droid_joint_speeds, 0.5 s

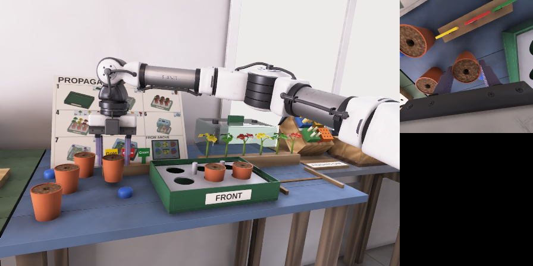R joints -15 99 -93 64 -81 91 -103, 675 472 69, -1 -1 -100, 5 -100 1, 55. Torso joints 569. Base. Camera -7 375 301, 96 -17 -21, -16 -98 8

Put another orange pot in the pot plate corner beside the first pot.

[0.48, 0.14, 0.15, 0.45, 0.11, 0.10, 0.00, 0.59, 0.000, 0.000, 0.000, 0.000]
